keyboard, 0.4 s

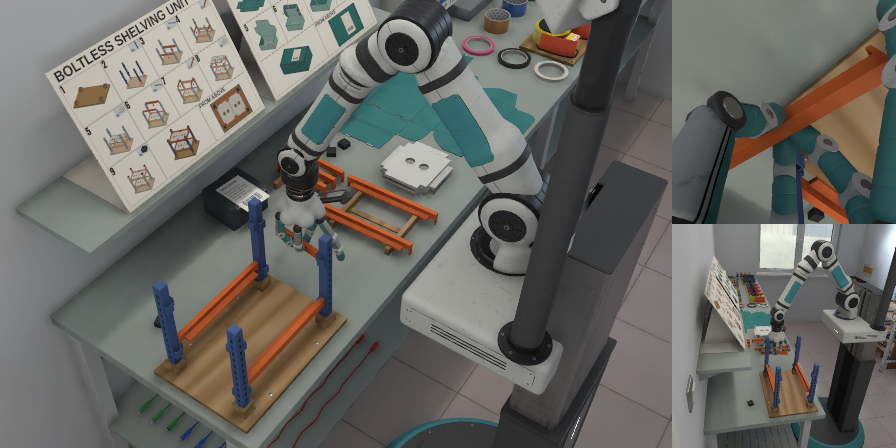R -65 1289 1265, 0 100 1, -68 1 -73, 7, tips 0 -13 145, 90 -29 145, 6 9 145, -6 9 145, -89 -29 145. Base. Camera 1417, 1 70 72, 100 -1 0

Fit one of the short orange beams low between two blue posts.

> a7 f7 s51 q6 l1
